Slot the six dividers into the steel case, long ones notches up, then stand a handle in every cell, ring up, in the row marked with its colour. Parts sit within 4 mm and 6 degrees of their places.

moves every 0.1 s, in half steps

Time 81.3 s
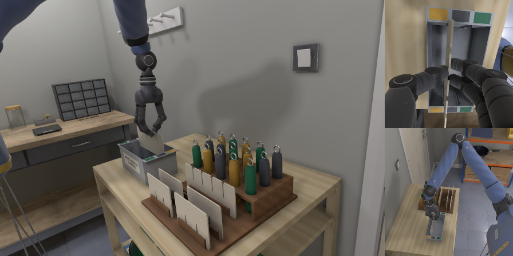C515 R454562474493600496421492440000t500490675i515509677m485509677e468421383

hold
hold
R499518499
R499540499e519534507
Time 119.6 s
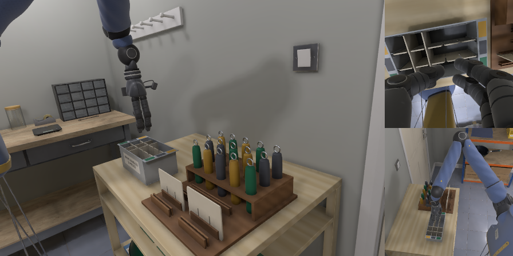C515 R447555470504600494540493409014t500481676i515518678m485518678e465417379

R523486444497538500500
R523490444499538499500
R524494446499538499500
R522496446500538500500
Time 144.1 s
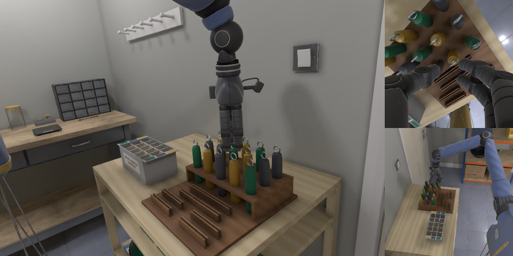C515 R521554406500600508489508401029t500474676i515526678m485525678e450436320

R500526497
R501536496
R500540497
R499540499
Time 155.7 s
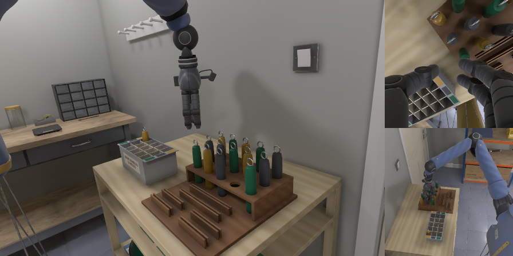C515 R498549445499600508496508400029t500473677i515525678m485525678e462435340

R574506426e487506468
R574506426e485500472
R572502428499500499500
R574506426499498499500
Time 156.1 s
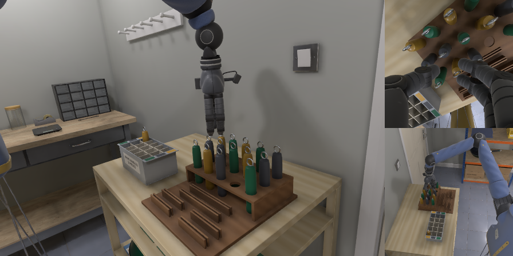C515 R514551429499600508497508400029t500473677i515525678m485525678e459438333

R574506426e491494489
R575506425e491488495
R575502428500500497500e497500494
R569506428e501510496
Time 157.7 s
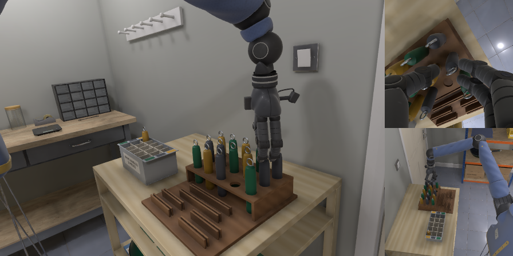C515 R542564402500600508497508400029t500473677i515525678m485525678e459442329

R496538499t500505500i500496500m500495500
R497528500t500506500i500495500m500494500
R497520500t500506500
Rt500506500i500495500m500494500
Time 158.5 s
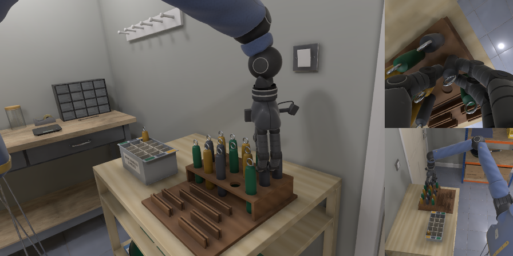C515 R542571402500600508497508400016t500481676i515519678m485519678e461445330

Rt500516493i500488496m500486495
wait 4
R497494500
hold
hold
hold
R494472500
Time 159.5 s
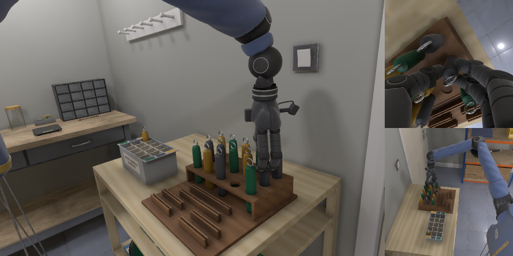C515 R542571402500600508497508400015t500481676i515518677m485519678e461445330

R494448500
R496420499e492478500
R496400499
R497386500
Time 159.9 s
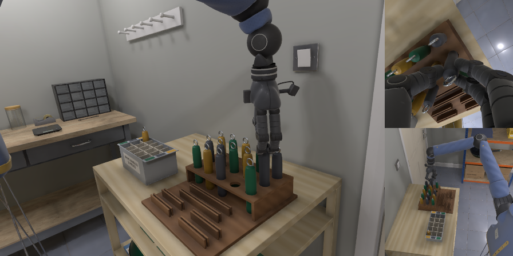C515 R542555402501600508498508400014t500481676i515518677m485519678e457440328

R496386501e482430524
R493386502e477418533
R489390506e477422533
R469406523e471422533
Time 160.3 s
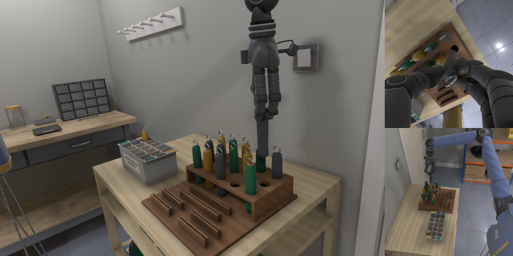C515 R541532403501600508497508400014t500482676i515518678m485519678e451423332

R447428541e474436525
R427454555e482466510
R418472565e493488502
R415488568
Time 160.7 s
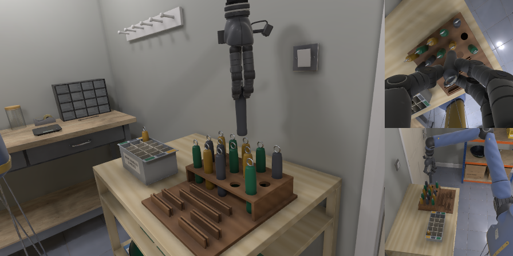C515 R527521414501600508497508400014t500482676i515518678m485519678e445413334

R412496571
R411498572499500501500
R411496572
R412496571
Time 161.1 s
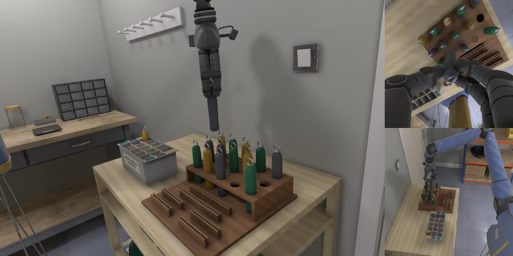C515 R509521429501600506497506400014t500482676i515518678m485519678e445410336

R411498572
R412500571
R412502571e513498529
R412506571e515498534
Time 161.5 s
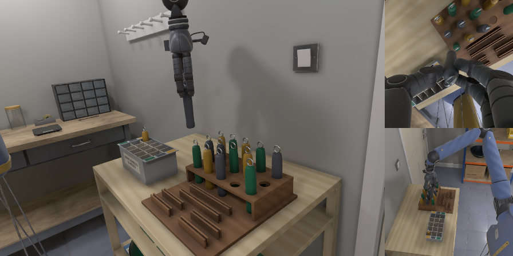C515 R491521445501600506497506400014t500482676i515518678m485519678e445407342

R412514571e521502539
R414520570500498503500e529510542
R415524568e528510546
R416526569
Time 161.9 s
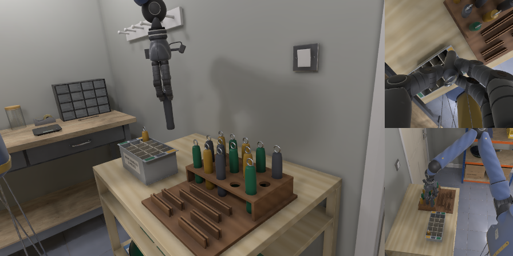C515 R472526460501600505498505400014t500482676i515518678m485519678e450405353

R415526571
R412526571
R415526568
R415526571
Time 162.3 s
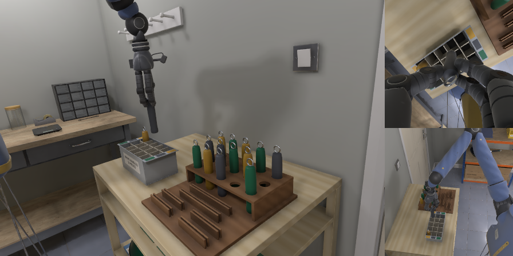C515 R455532475501600505498505400014t500482676i515518678m485519678e452401370

R416526569501500501500e513496585
R418526568e526516580
R423524562e535534573
R439518549e535540556
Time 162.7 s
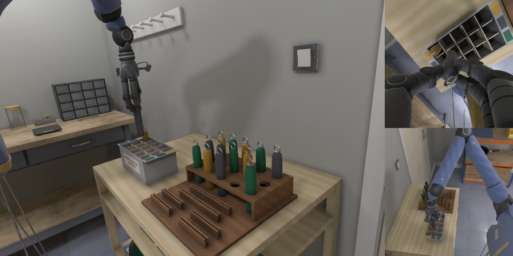C515 R438538490501600505498505400014t500482676i515518678m485519678e455401390

R453512538e533542540
R472506520m500486494e523532517
Re511518500
R494496500
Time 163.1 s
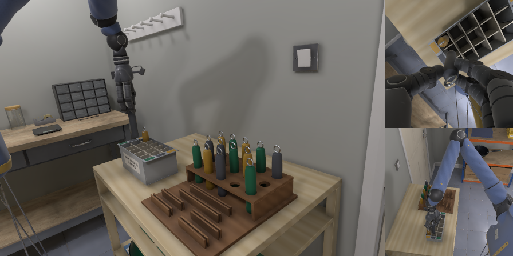C515 R432541495500600505498505400014t500482676i515518678m485519678e459406396

hold
hold
hold
R499498501
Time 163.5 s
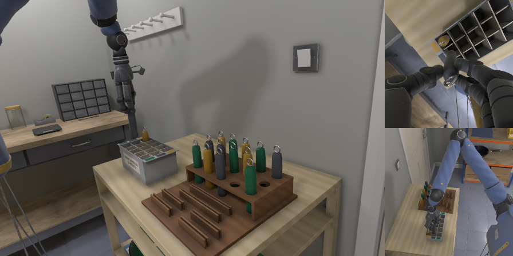C515 R431540495500600506498506400014t500482676i515518678m485519678e459406396

R499500501
hold
hold
hold
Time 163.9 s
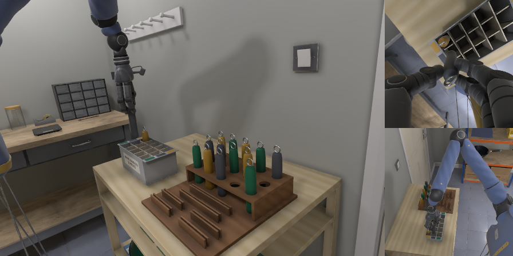C515 R432541495500600506498506400014t500482676i515518678m485519678e459406396

R497514500499496499500e521530504
R499534499e536554512
R499546499499498499500e533552515
R497550500e523538519
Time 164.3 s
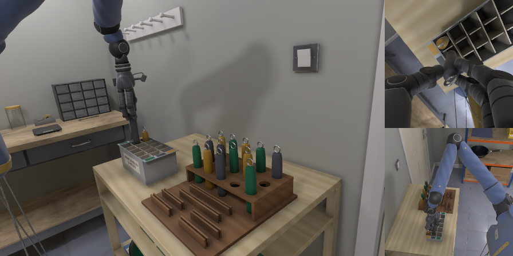C515 R432549495500600505500505400014t500482676i515518678m485519678e464414399

R496564499t500514495i500488496e522540526
R496574499e523546531
R497576500e525548526
R497566500e522544524
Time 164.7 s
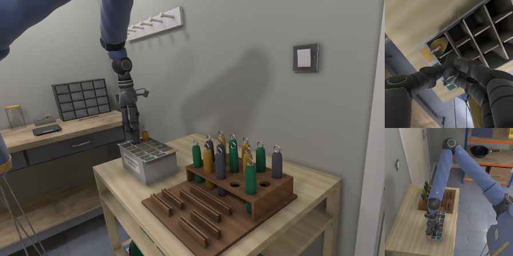C515 R432565495501600504500504400014t500481676i515518678m485518678e469422406

R496548499
R496530499t500511496i500492497m500490496
R497510500t500504499i500497499m500496499
R497500500t500499500i500501500m500501500
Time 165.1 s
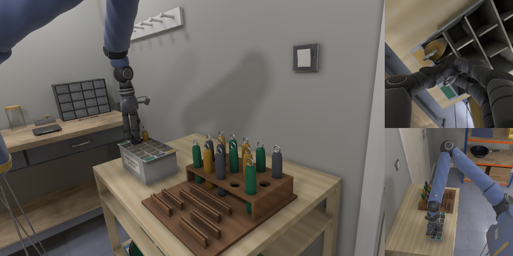C515 R432571495501600505500505400016t500481677i515518678m485519678e471426409

Rt500498500i500502500m500502500
Rt500497500i500503500m500503500
Rt500496500i500504500m500504500
Ri500504500
hold
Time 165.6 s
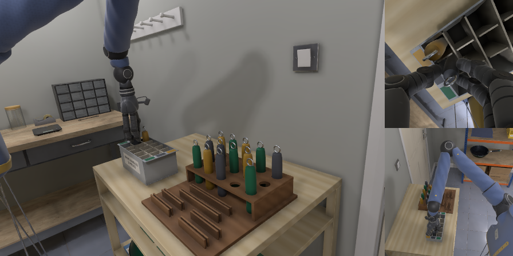C515 R432571495501600505500505400024t500476677i515522678m485523678e471426409

Ri500501500
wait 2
Rt500499500
hold
Ri500501500
hold
R497494500
R497476500
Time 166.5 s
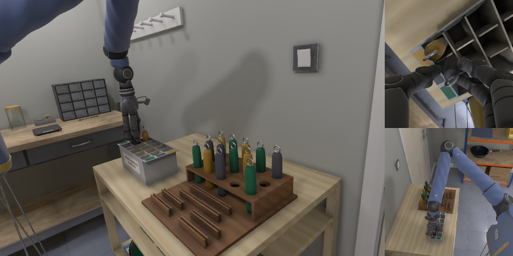C515 R432571495501600505500505400027t500475677i515524678m485524678e471426409

R497454500t500499500i500501500m500501500
R496426499e485468466
R496408499t500499500e482462458
R499404496e478460454
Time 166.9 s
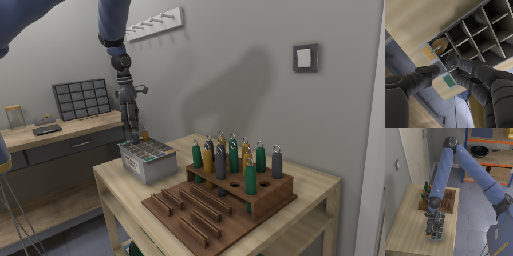C515 R432557495501600506500506400028t500474677i515525678m485525678e467419402

R507414490e481466451
R525438471e490486435
R547458451e500504414
R564482434e507524401
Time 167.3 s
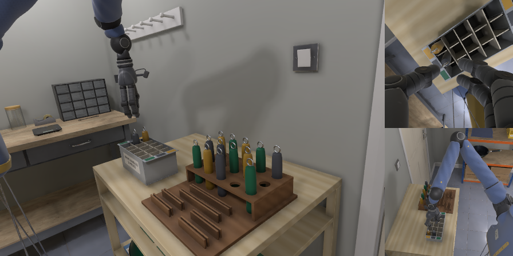C515 R438543489501600506500506400029t500474677i515525678m485525678e464414387

R571498427e508536399
R569506425e508544402
R569508425
R572508425499502499500
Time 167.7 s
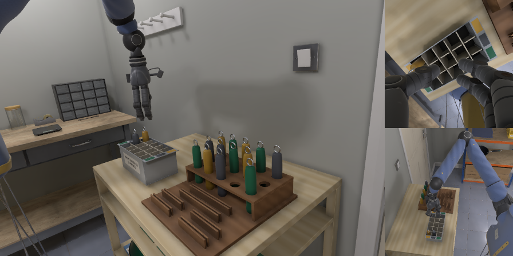C515 R454544472500600506500506400029t500474677i515525678m485525678e465423365

R572508425
R572506422e498558410
R571506424500500497500
R572508425
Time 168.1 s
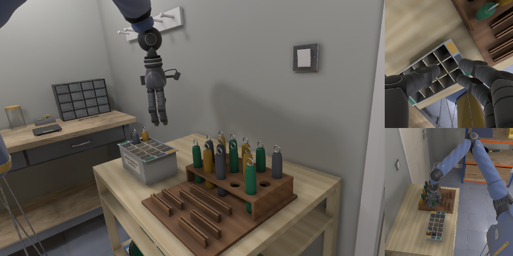C515 R470546456500600507500507400029t500474677i515525678m485525678e464435345

R572508425
R572508425499500499500e490564432
R569508425e490568435
R571508424e489564442
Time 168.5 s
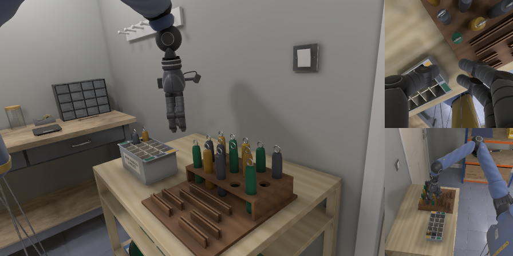C515 R485548439499600508500508400029t500474677i515525678m485525678e461448329

R572506422497502497500
R571506427e486546456
R567506428e484528462
R567504428500500497500e480512466
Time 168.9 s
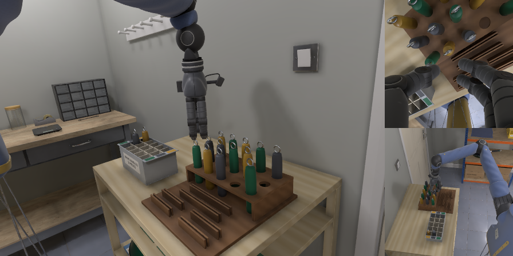C515 R501551423499600508499508400029t500474677i515525678m485525678e458459319

R572504425e480506469
R573506421e483498478
R572506422497502497500e483468489
R572504425e480434500
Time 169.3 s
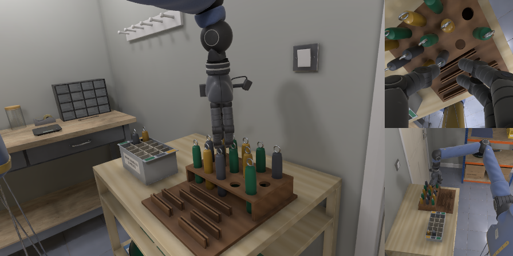C515 R517553407499600508499508400029t500474677i515525678m485525678e454458313

R571502427e479414510
R555500437e485426516
R540498453500500497500e489442517
R522498474e496468513
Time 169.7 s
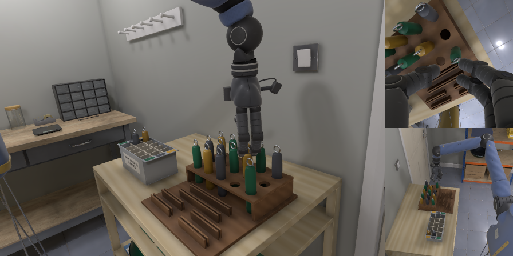C515 R529555394499600508499508400029t500474677i515525678m485525678e450441316

Re500492506
R499496499
hold
hold
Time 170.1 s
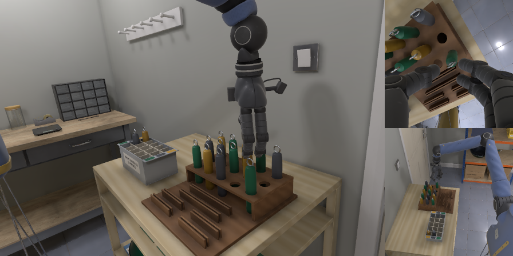C515 R531555393500600508499508400029t500474677i515525678m485525678e449439317

hold
hold
R494496500
hold
hold
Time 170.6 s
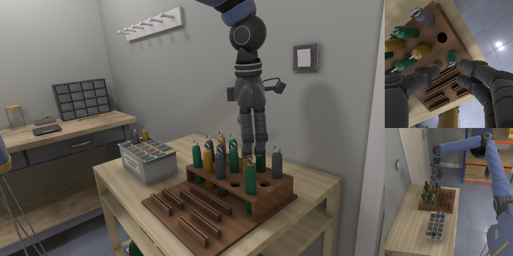C515 R530554393500600508499508400029t500474677i515525678m485525678e449439317

R497510500500502500500
R496526501
R496540501500502500500
R499544501
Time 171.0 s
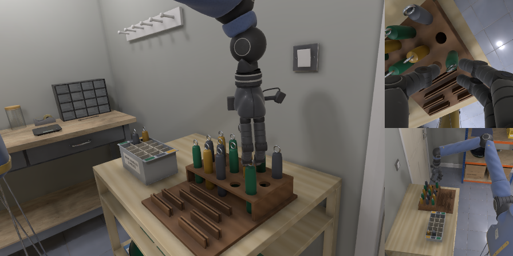C515 R530562393500600508498508400029t500474677i515525678m485525678e451442317

R499542501
R496536501t500505500i500496500m500496500
R494528500m500495500
R496520499t500505500i500496500m500495500
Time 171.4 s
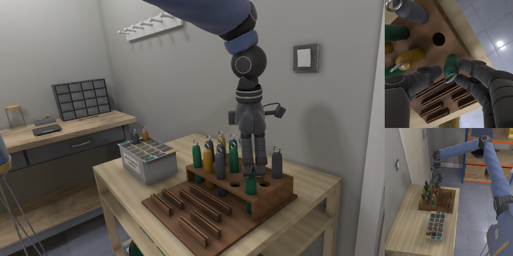C515 R530570393500600508498508400022t500478677i515522678m485522678e453447317

R497508500t500505500i500495500m500495500
R497500500t500505500m500495500
Rt500501500i500499500m500499500
Rt500507497i500496498m500495498
Rt500513494i500491496m500491496
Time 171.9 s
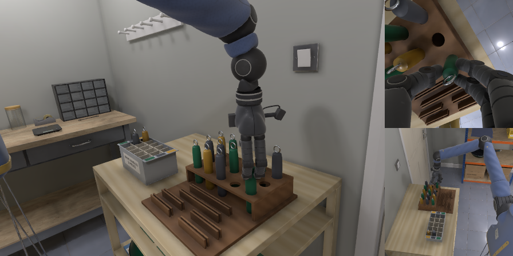C515 R530570393500600508498508400017t500480677i515520678m485519678e453448317

Rt500517493i500488496m500487495
Ri500489496
Ri500489496m500487495
R497492500
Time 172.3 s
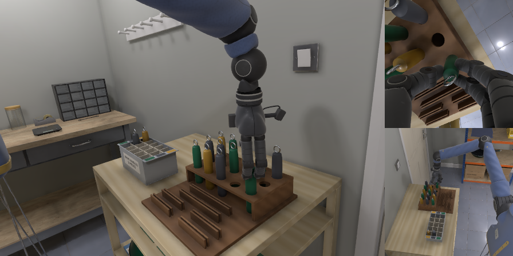C515 R530571393500600508498508400015t500482676i515519677m485519678e453448317

R497474500
R496450499
R494418500
R496396501
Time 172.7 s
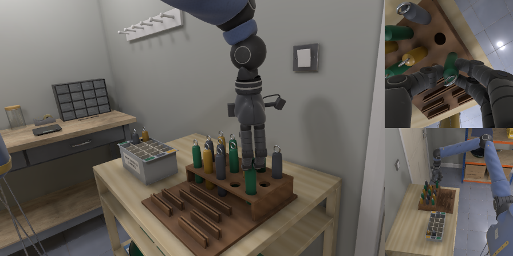C515 R530561393500600508498508400014t500482676i515519677m485519678e450443316

R496384501e483450509
R494384503e482444513
R480392515e474416527
R461402529e472416529
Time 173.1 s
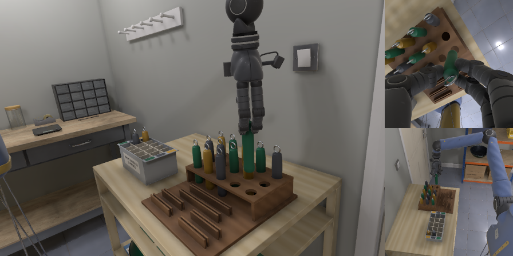C515 R529538395500600508498508400014t500482676i515519677m485519678e444427319

R440422548e472426526
R426446562500500500500e474436525
R416470569e485462519
R414484572
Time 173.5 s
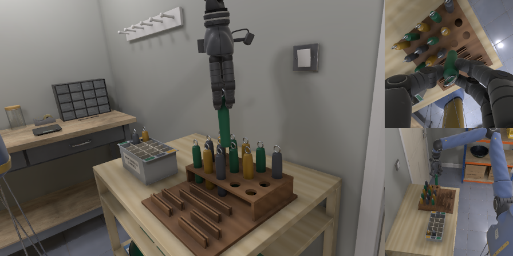C515 R514525407501600507497507400014t500482676i515519677m485519678e438413323

R414494572
R412496574500500503500
R411498575
R410498577
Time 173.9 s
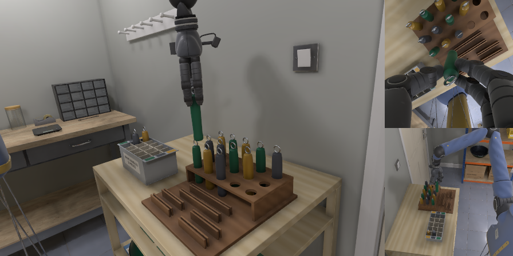C515 R496525423501600507497507400014t500482676i515519677m485519678e438410327

R410500577
R412500574501498501500
R411504575e522496538
R414508575501500501500e530506540
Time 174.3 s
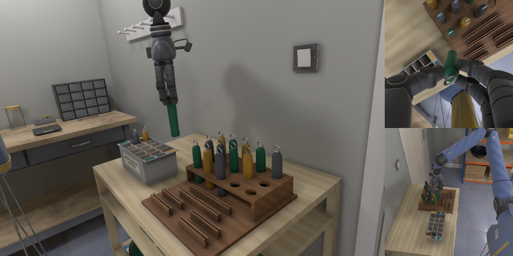C515 R477525440501600506498506400014t500482676i515519677m485519678e441406335

R414516575e531504549
R415520574501500501500e525494558
R412520574
R412520574
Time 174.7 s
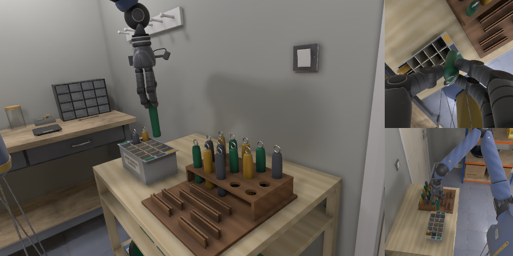C515 R462529454501600505498505400014t500482676i515519677m485519678e445402350

R414522572501500501500
R414522572
R414522575
R412522574503498503500
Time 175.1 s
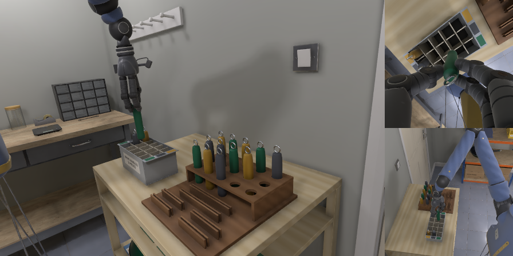C515 R441535471501600505498505400014t500482676i515519677m485519678e447395371

R416520569
R421520568e521510587
R435516556501500501500e537534566
R453512541e540544542
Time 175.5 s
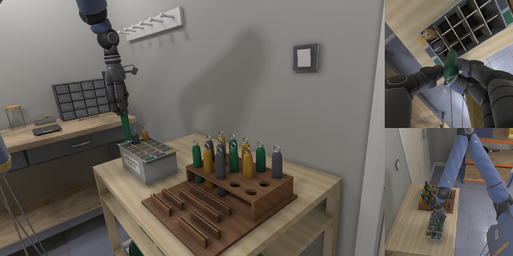C515 R425540485501600504499504400014t500482676i515519677m485519678e450395392

R474504522e529534516
Re514516500
R494496500
hold
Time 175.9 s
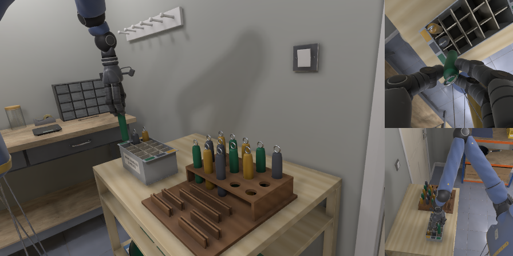C515 R423540488500600505498505400014t500482676i515519677m485519678e453398395

R496500501
R499510501501498501500e521530495
R499524501e544556495
R497534500501498501500e551570499
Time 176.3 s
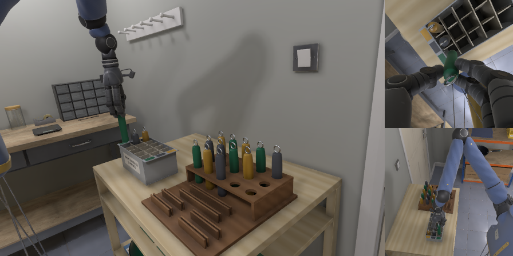C515 R422543488499600506499506400014t500482676i515519677m485519678e457404395

R497540500e548568505
R497546500e537556513
R494552500e527544521
R494560500e523540525
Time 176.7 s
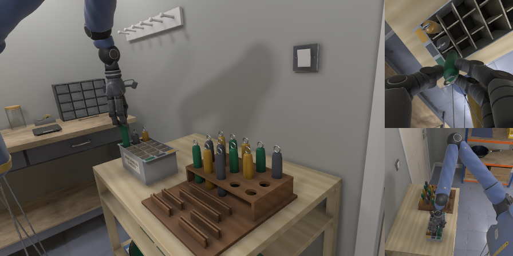C515 R423554488499600506500506400014t500482676i515519677m485519678e465415398

R497566500501500499500e523544528
R499560499e522542524
R497548500e517534517
R497534500e513528512
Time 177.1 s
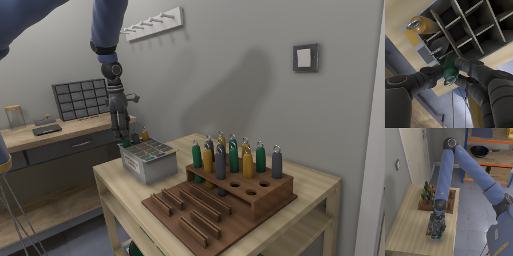C515 R423567489499600506500506400014t500482676i515519677m485519678e469422405

R496522499t500512495i500491497m500489496e510522507
R497510500t500504498i500497499m500496498e506512500
R497502500t500499500i500501500m500501500e504510496
Rt500498500i500502500m500502500
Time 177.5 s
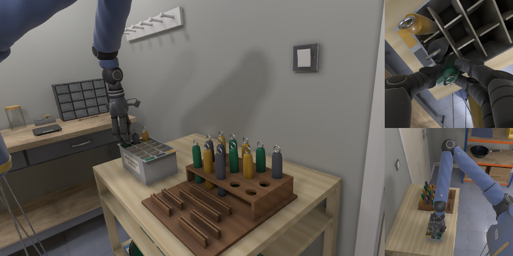C515 R422571488499600506500506400016t500481676i515520677m485519678e470424407

Rt500497500i500503500m500503500
Rt500497500i500504500m500504500
Rt500497500
Rt500497500i500501500m500502500
hold
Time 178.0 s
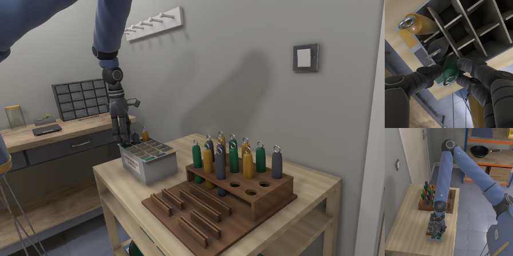C515 R422571489499600506500506400025t500476676i515524677m485524678e470425407

hold
Rt500499500i500500501
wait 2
R497476500
R497452500t500498500i500502500m500501500
R496424499
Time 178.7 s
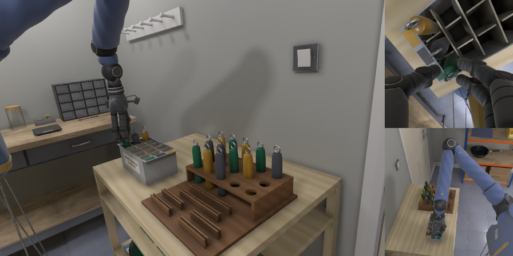C515 R423566489499600507500507400027t500474676i515524678m485524678e469421404

R496408499t500499500e478458451
R500404497m500501500e478462445
R510414490e481470442
R535438475e490490427
